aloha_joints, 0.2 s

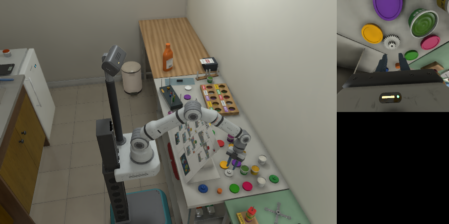R joints 15 46 81 -20 68 135, 607 -216 78, -29 -26 -92, 65 -76 1, 32. Torso joints 606. Base. Camera -1 -1125 1462, 15 72 -67, 98 -20 1
[0.255, 0.794, 1.412, -0.352, 1.187, 2.353, 0.29, 0.606, 0.000, 0.000, 0.000]

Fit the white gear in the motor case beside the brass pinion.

[0.253, 0.812, 1.420, -0.356, 1.164, 2.364, 0.29, 0.606, 0.000, 0.000, 0.000]
